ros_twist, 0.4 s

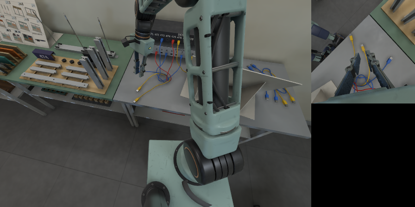R 462 237 897, -20 17 -97, 63 78 0, 22. Base. Camera -14 137 1406, 49 1 -87, 3 -100 0

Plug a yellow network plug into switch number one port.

twist: {linear: {x: -0.027, y: 0.016, z: -0.131}, angular: {x: 0.08, y: 0.12, z: 0.18}}
gripper: {position: 0.022}
cmd_vel: {linear: {x: 0.000, y: 0.000}, angular: {z: 0.000}}
